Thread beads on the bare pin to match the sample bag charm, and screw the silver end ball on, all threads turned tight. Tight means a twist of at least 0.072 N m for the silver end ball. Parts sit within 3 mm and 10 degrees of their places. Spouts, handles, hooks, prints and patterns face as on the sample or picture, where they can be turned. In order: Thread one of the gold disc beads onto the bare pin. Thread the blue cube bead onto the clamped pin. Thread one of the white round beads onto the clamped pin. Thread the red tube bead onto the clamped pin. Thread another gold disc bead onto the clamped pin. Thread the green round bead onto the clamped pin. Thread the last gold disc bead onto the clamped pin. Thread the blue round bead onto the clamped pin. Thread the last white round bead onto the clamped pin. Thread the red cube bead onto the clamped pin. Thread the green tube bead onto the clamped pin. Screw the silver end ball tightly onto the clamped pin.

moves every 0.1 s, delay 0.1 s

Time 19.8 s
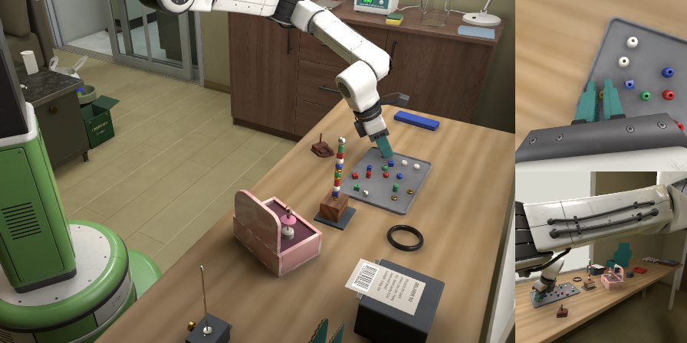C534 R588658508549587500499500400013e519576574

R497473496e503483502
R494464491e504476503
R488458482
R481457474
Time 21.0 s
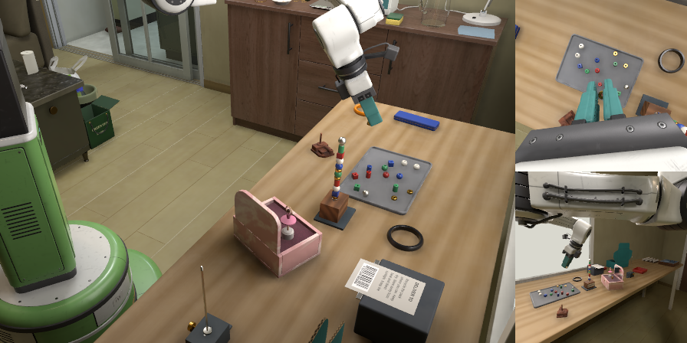C534 R564615476549587500499500400013e533552556

R470473459
R470475458
R469478457
R468480456e509486446
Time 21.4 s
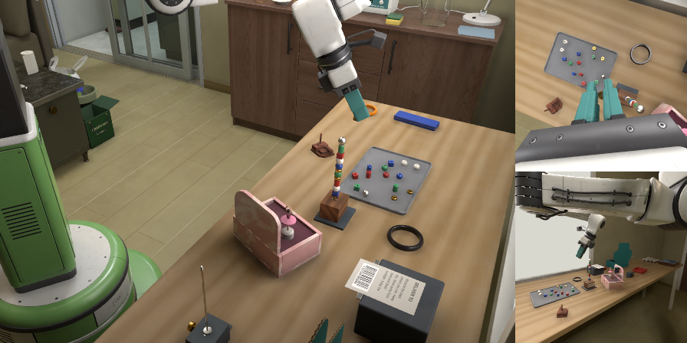C534 R550603456549587500499500400013e539547537

R467483455e506485444
R467486454e501476442
R467490454e497479441
R467492454e493480443
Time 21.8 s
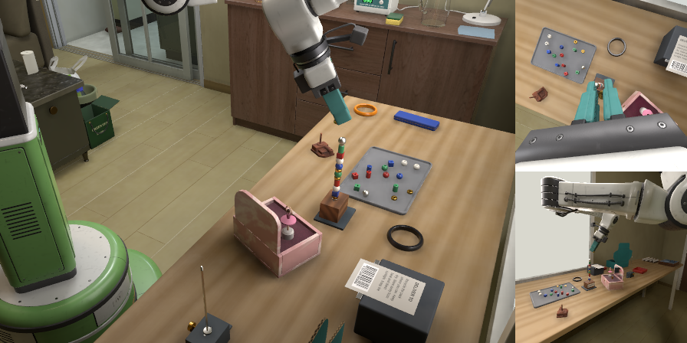C534 R536597437549587500499501400013e540539512

R466494454e489482443
R466495453499500500500e486488444
R466497453e484498445
R466499453e481504445
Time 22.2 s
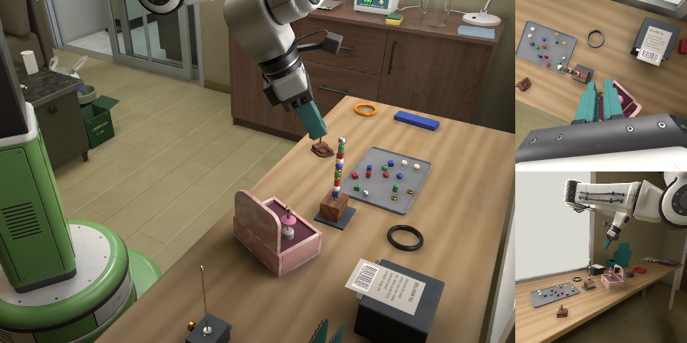C534 R524595420549587500499500400013e534534488

R466501453e478504447
R466502454e474501449
R466503454e469494451
R467503454e467495454
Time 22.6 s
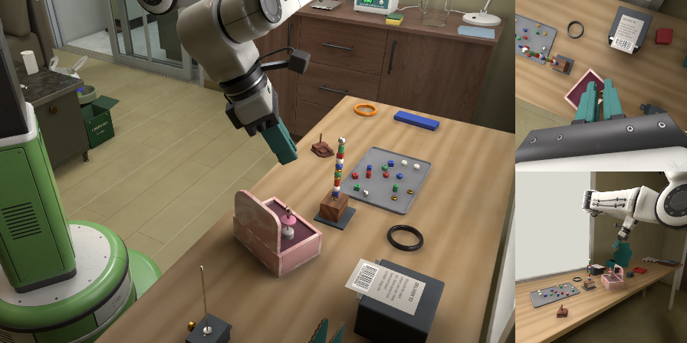C534 R509596400549587500499500400013e523534466

R470503458e469502460
R474504464e472507466
R481503474
R488501484
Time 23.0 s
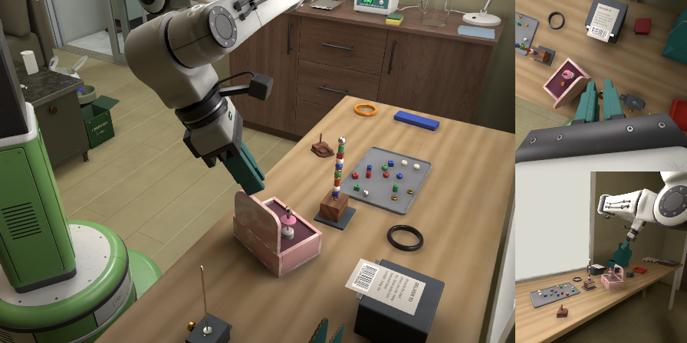C534 R497597383549587500499500400013e511536452

R495501493
hold
R500500500
hold
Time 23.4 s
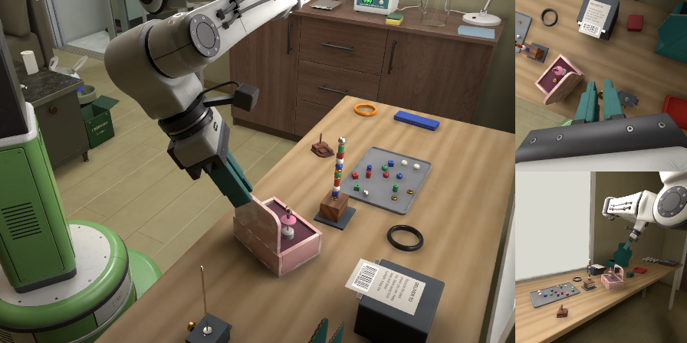C534 R495598380549587499499500400013e510536450

hold
R497501497
R492502492
R485505484
R480508477
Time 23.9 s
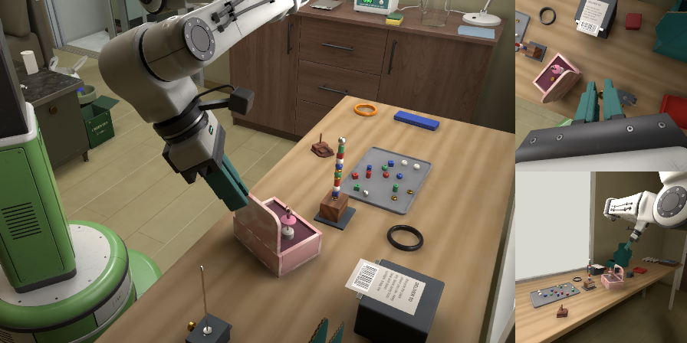C534 R492599377548587499499500400013e506538447

R475511472
R474512471e466510475
R479513476e470509479
R486513483e480507488
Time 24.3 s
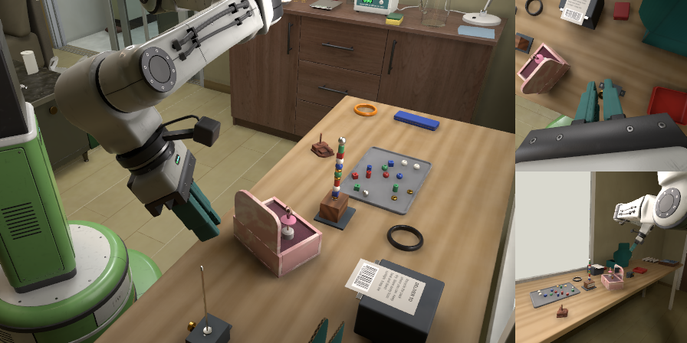C534 R482604366549587500499500400013e493542437

R493513492e490508493
R497512498
R500507500
R500502500
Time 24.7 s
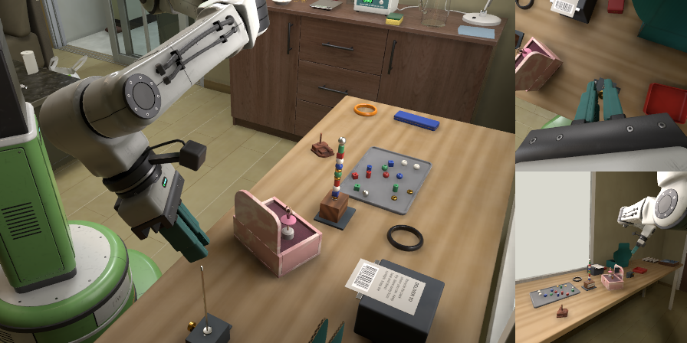C534 R480609364549587499499500400013e491545436

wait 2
R504502500
R508505500
R508509500
R504510500
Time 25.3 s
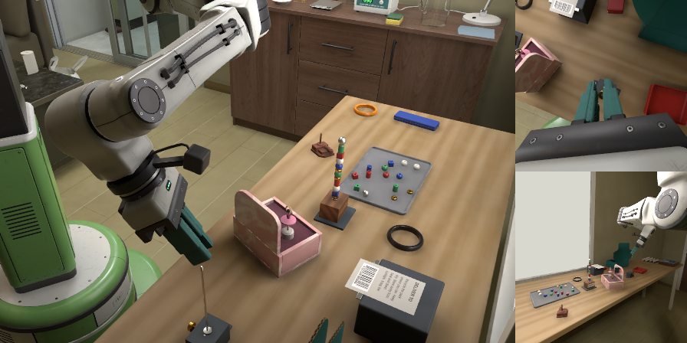C534 R482610363549587499499500400013e492546436

R502511500
R501513500
R500519500
R500526500
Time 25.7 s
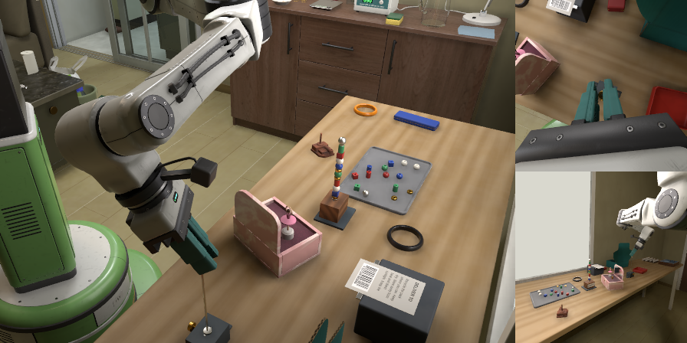C534 R483617363549587499499500400013e492550436

R500533500
R500537500e496519498
R499539500500500500500e493519497
R499538500
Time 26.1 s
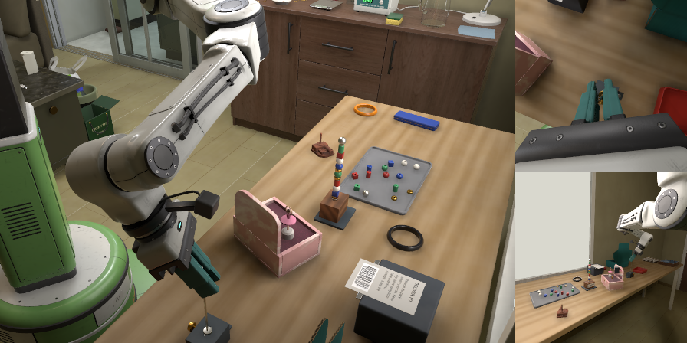C534 R483630363549587499499500400013e490558435

R500537500
R500536501
R500527500
R499517500
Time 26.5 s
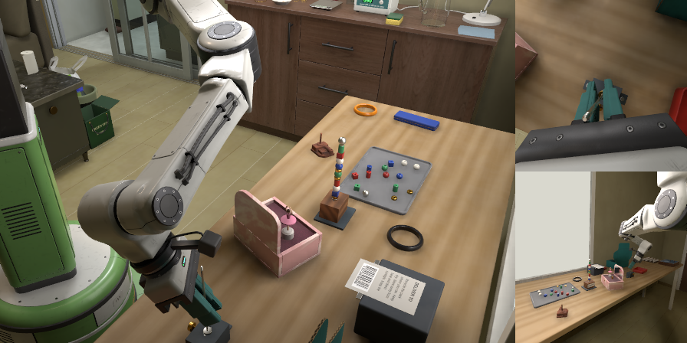C534 R483646363549587500499500400013e487567434

R500508500
hold
hold
hold
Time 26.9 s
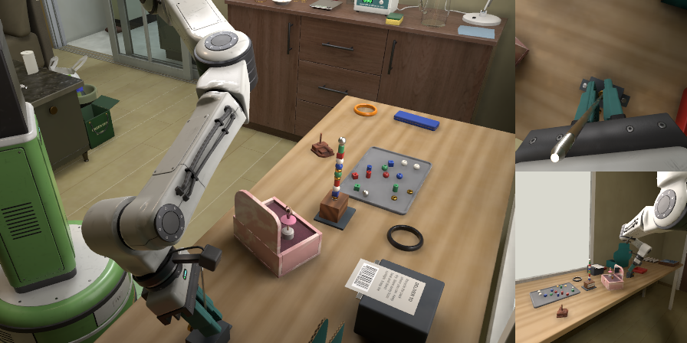C534 R483648363549587499499500400013e487568434

R500499500500500500511
hold
hold
hold
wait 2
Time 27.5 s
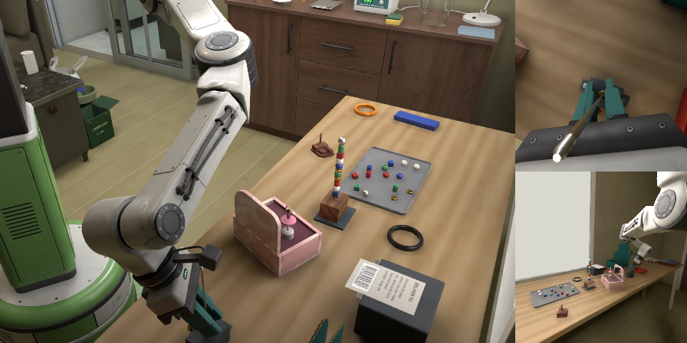C534 R483648363549587499499500400024e487568434

R500499500
R500494500
R500486500
R500474500e505484499
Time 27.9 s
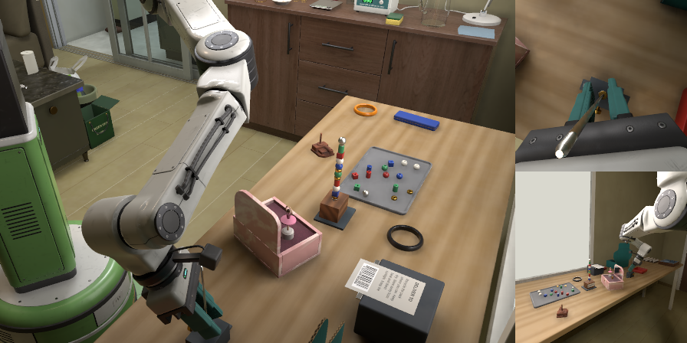C534 R483646363549587499499500400024e487567435

R500463500e508477501
R500453500e508472501
R500447500e508467502
R500444500
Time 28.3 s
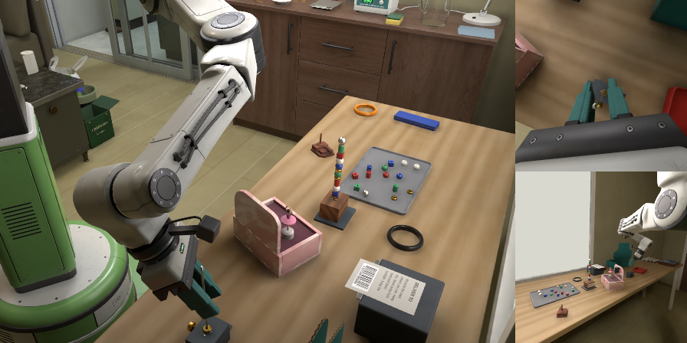C534 R483630363549587499499500400024e491555435

R501445501
R508454509
R519463517
R530477527e534480525
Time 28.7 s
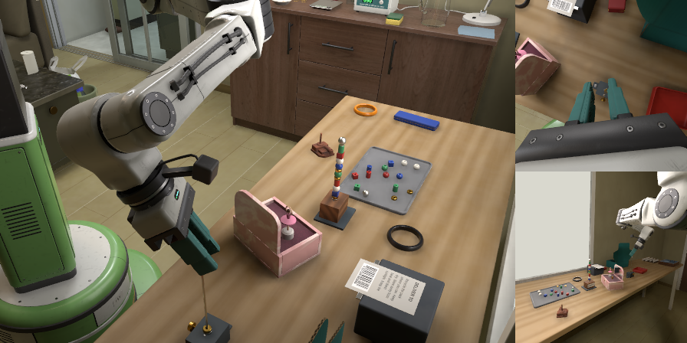C534 R485609366549587499499500400024e497544439

R537489535
R541496539
R541498539
R541500538e536493540
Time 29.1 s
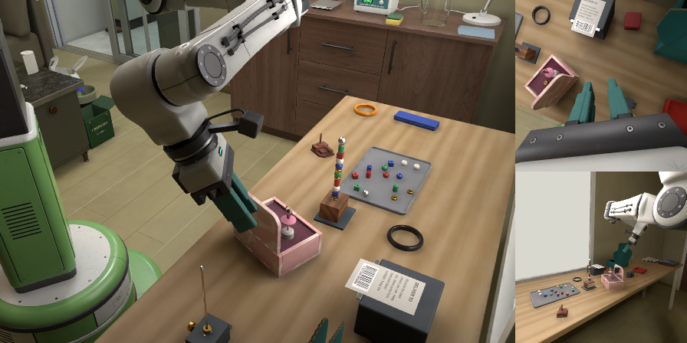C534 R503604382549587499499499400024e514540454

R542501538e532492540
R541501539e529493541
R541502539e527496543
R541503539e525497545
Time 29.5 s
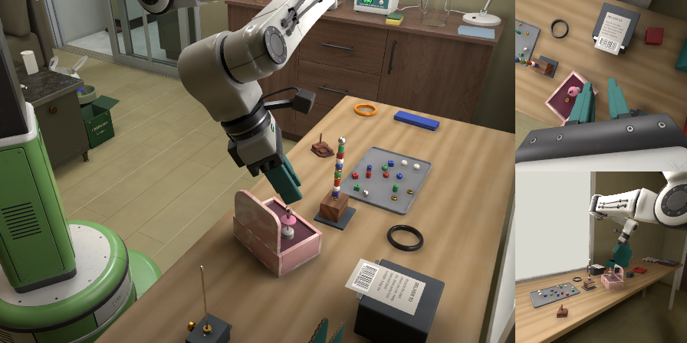C534 R520605398549587499499500400024e527537472

R541503539e522497546
R540504539e519498546
R540506539e516499546
R540507538e513500544
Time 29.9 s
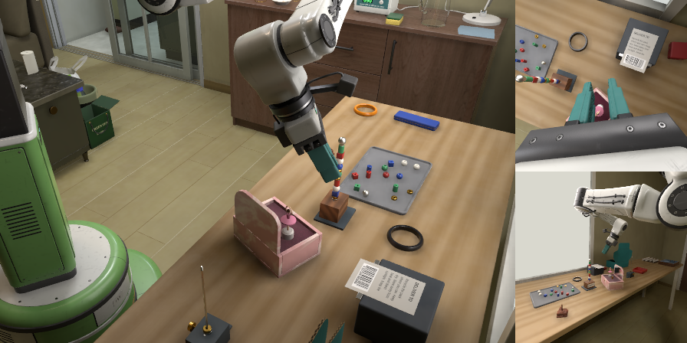C534 R535607413549587499499500400024e536536491

R540509539e511502545
R539511539e509503545
R538512540e507505545
R536514540e504504542
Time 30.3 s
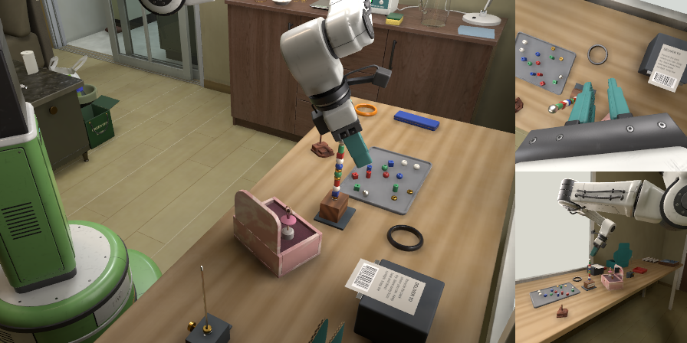C534 R552611429549587499499500400024e540538510

R534516542500501500500
R531517543
R529519544
R527520544
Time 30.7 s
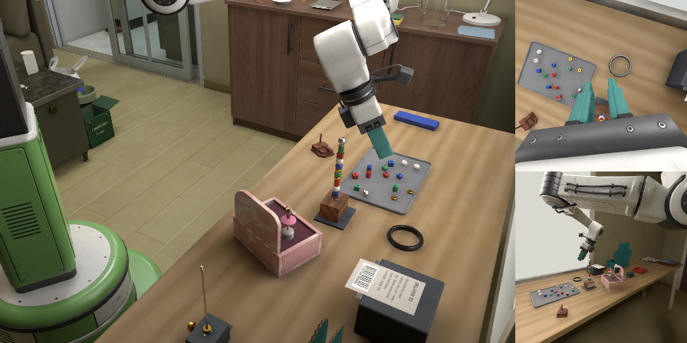C534 R568619449548587499498500400024e540541528

R525521545e495509537
R524522546e493508537
R523522546e491507537
R521523547
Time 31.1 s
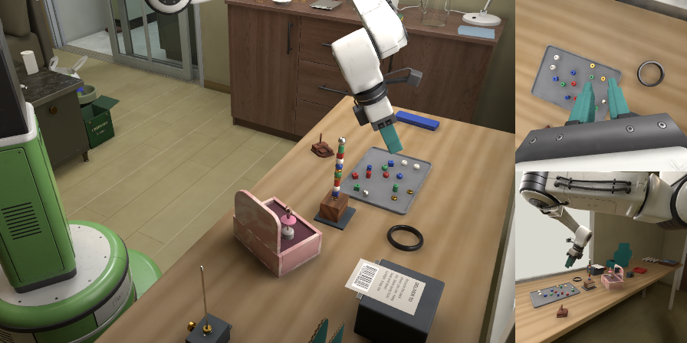C534 R578628468549587499498500400024e537545544

R519523547
R518524547
R517526546
R514528539
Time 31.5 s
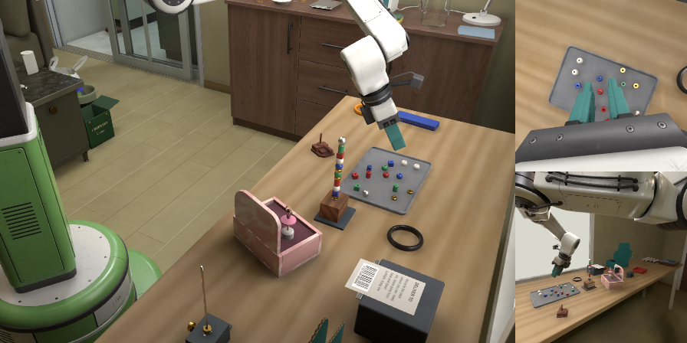C534 R586639488548587499498500400024e532550558

R510527530
R505522516
R502516507
R500508502
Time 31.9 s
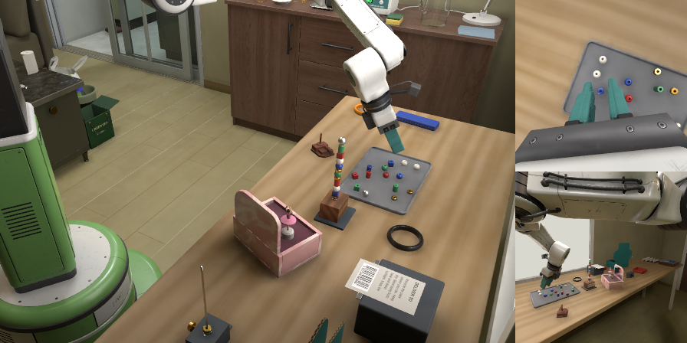C534 R589648496548587499498500400024e530556562

R500502501
hold
hold
R500504501e501500498
R500509502
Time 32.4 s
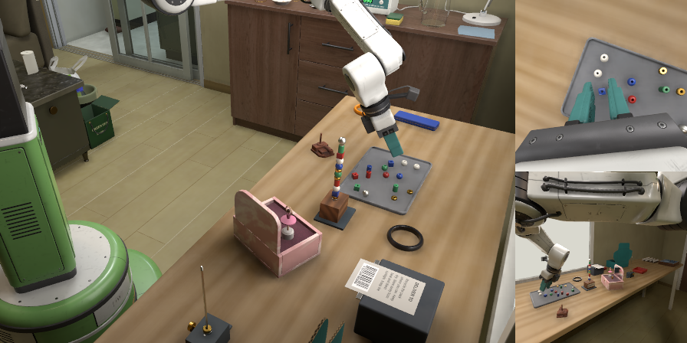C534 R589649497549587499498500400024e530557562

R501515502
R500519501
R500517500
R500512500
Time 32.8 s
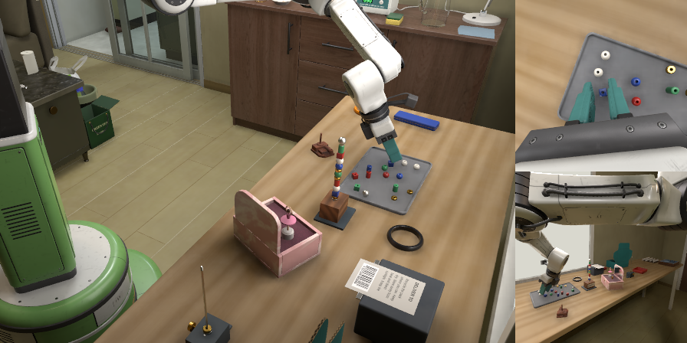C534 R589656497548587499498500400024e530561561

R499506500
hold
hold
R500500500500500500485
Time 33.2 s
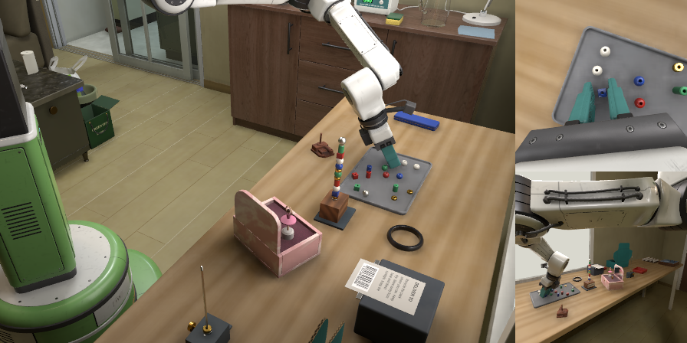C534 R589658498548587499498500400024e530563561

hold
hold
hold
hold
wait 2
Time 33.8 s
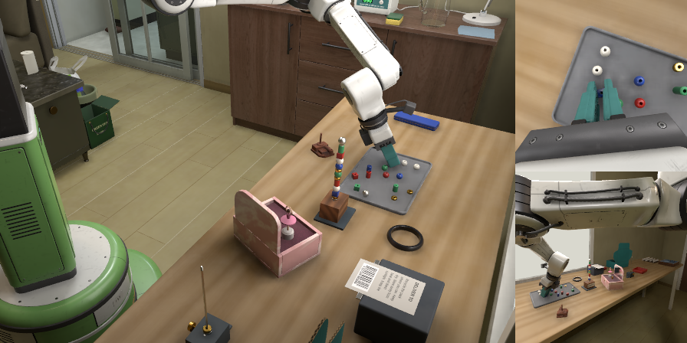C534 R589658498548587499498500400012e530563561

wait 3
R500493500
R500486499
R499475497
R497467493
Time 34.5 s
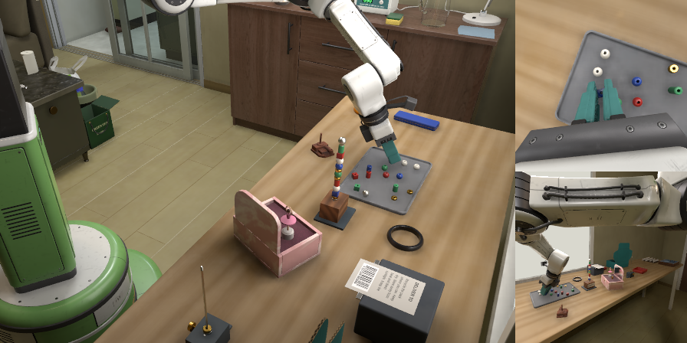C534 R589651497549587499498500400012e530559562

R492461481500502500500e504472494
R487461470500504500500
R483464461500505500500
R482468459501504501500
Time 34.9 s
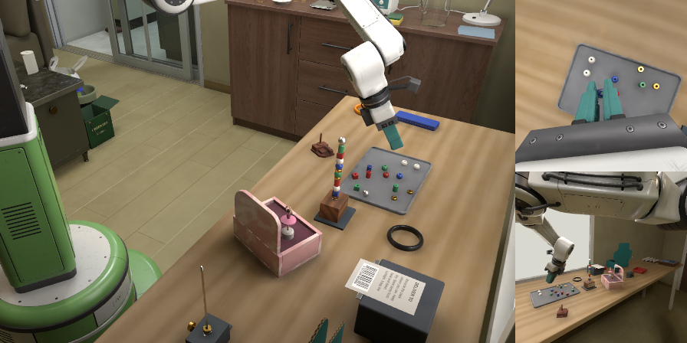C534 R583636484548587496493500400012e532549558

R480470457500504500500
R479471456500504500500
R478472457500505500500
R477473457500505500500e508483469
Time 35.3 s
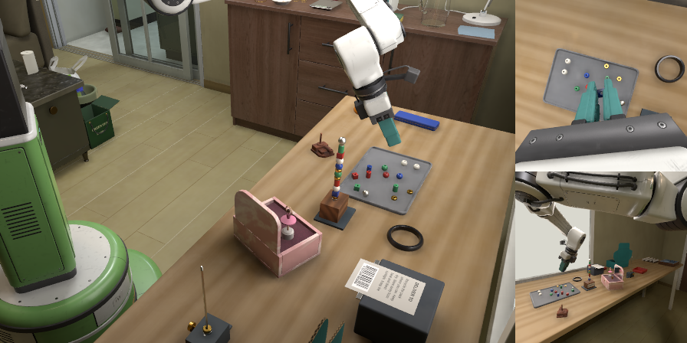C534 R574624466548587493486500401012e536543547

R476474457500504500500
R474475457500504500500
R472477457500505500500
R470478458500505500500e503487464
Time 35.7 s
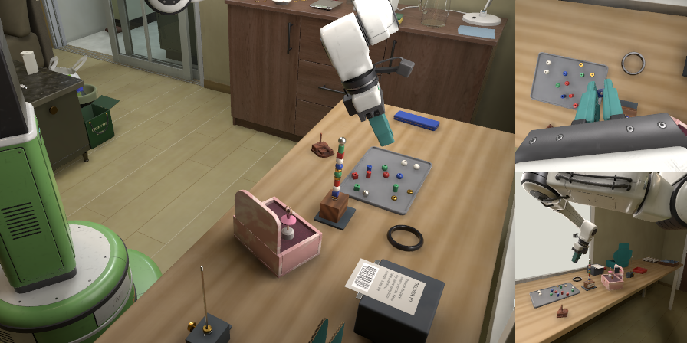C534 R565614450548587491481500402012e538537534

R469480458500504500500
R467481459500504500500
R465484460500505500500
R464487460500505500500e498493460
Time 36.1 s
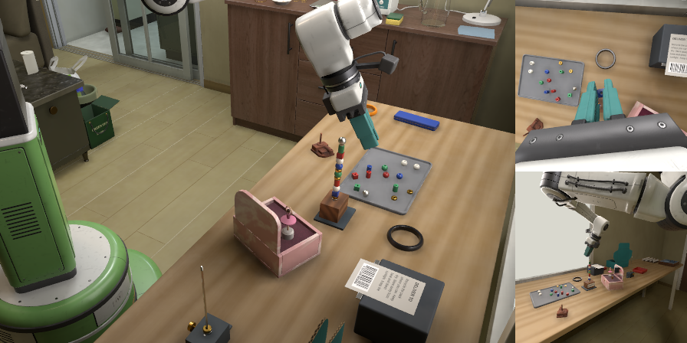C534 R549606430547587487473500404012e539533518

R462489460500504500500e496493457
R461491460500504500500e495496458
R461493461500505501500e493499458
R461494461500505501500e490499456
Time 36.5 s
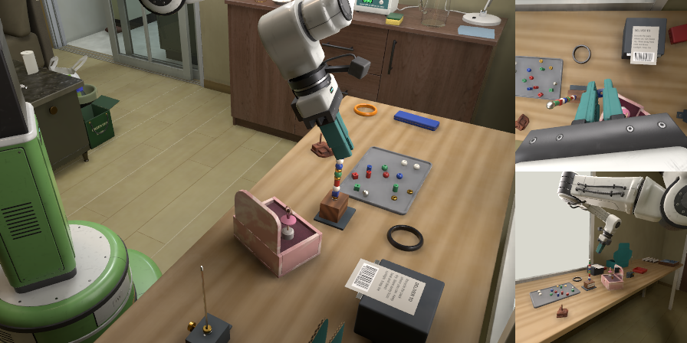C534 R535603416546588485468500405012e537531499

R460495461500504500500
R459496461499504500500
R460497461499505500500
R460498461500505500500e480502456
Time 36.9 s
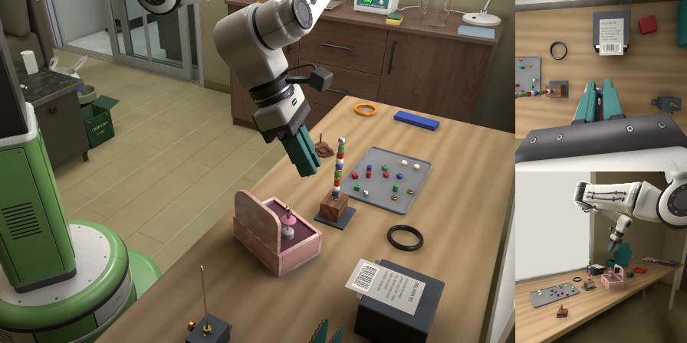C534 R518601399544588481462500408012e531532481

R460499461500505500500e477501456
R459500462500504500500e475502458
R459501462499504500500
R459502462499505500500
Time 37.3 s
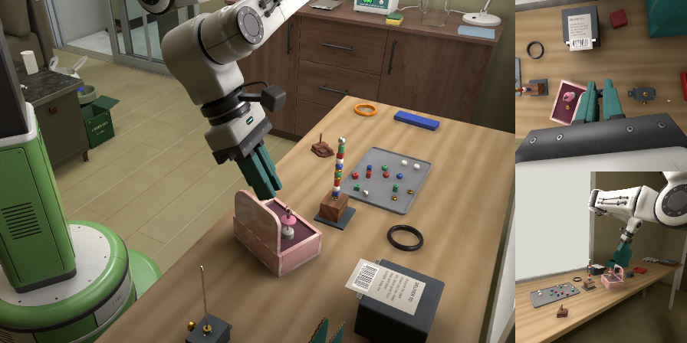C534 R501601383543588479456500410012e520534463

R460502462500505500500
R461504463500505500500
R465509467499504500500e469507469
R472514475499503500500e474510475
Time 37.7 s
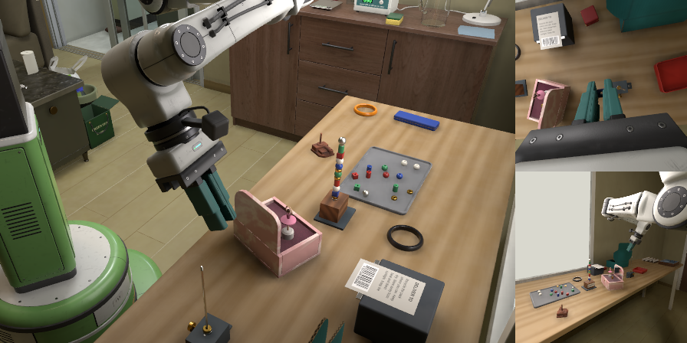C534 R485604368542588476451500413012e508538448

R483515485e484510485
R493513493500501500500
R498507498
hold
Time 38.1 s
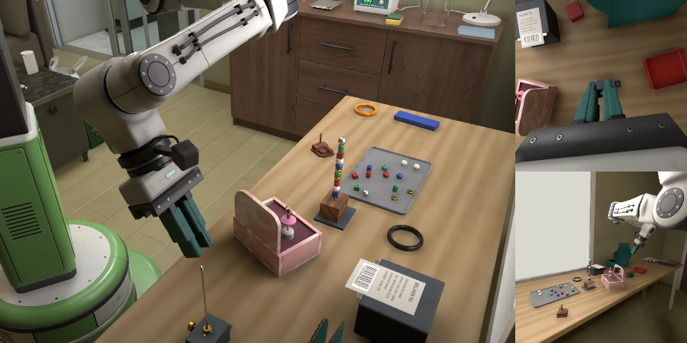C534 R480609364542588475449500414012e503541444

hold
hold
R504503498
R506506496
R506508497
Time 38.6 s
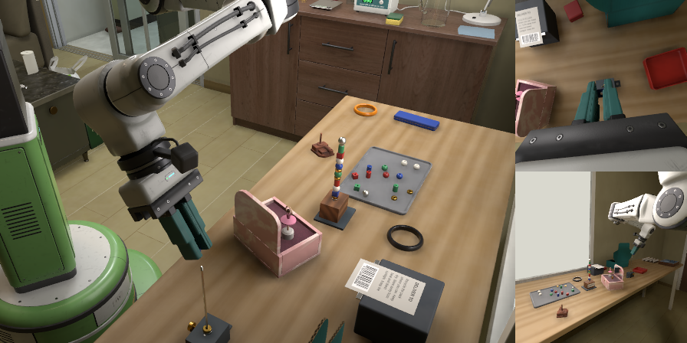C534 R481610363542588475449500414012e503542444

R503509498
R501510499
R500512500
R499518500
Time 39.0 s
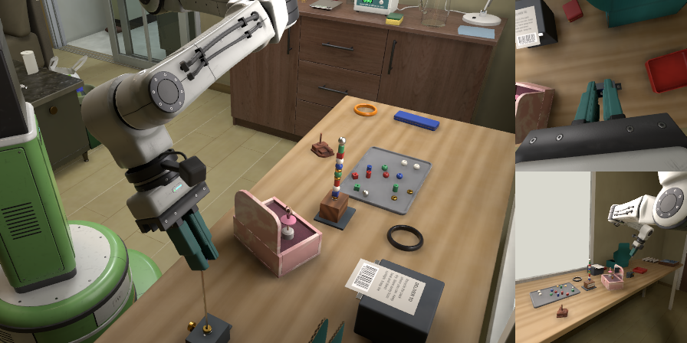C534 R482614362542588475449500414012e503545443

R500526500
R500532500
R500535500e496517496
R499537500
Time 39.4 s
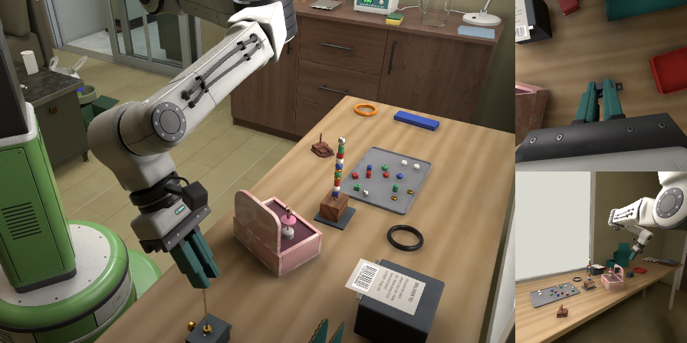C534 R482625362541588476449500414012e502552442

R500536500
R500536501
R500533501
R500526500
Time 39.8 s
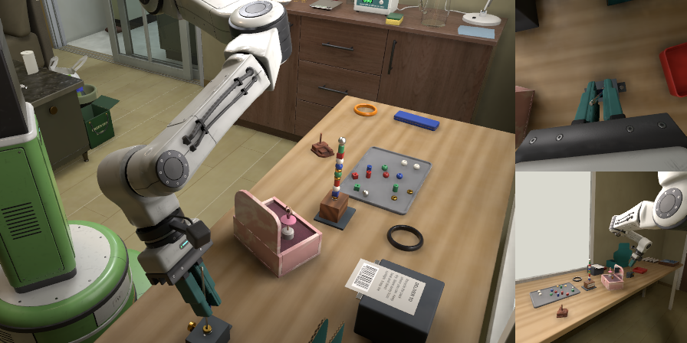C534 R482641362542588476449500414012e500561441

R500517500
hold
R500502500
Re498496498
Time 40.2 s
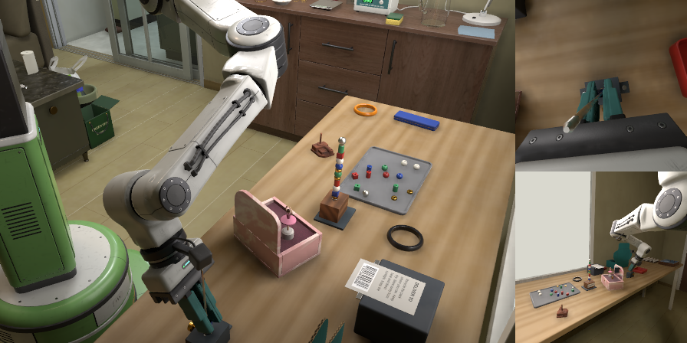C534 R482647363542588475449500414012e500564441

hold
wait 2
R499499500500500500511
hold
hold
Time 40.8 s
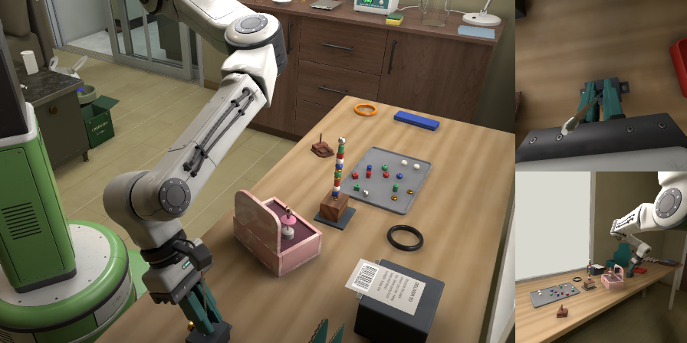C534 R482647362542588475449500414012e499563441

hold
hold
hold
R500497500
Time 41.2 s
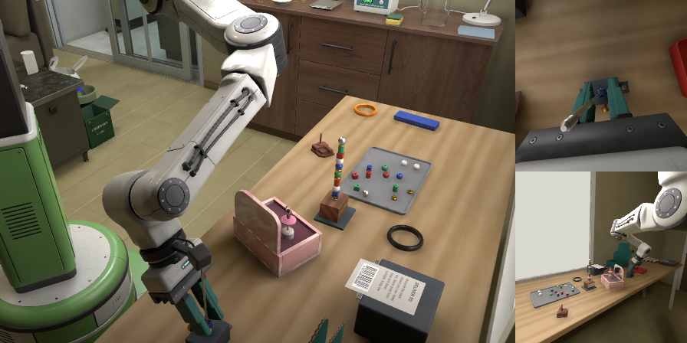C534 R482647362542588475449500414023e499563441

R500491500
R500480500
R501468500
R501456500
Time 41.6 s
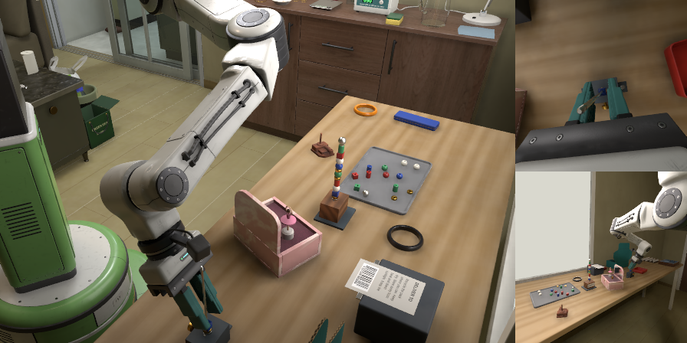C534 R482637362542587475449500414023e501559441

R500448500e506470503
R500445500e504466503
R501444500e504467505
R507451507500499500500e509471510
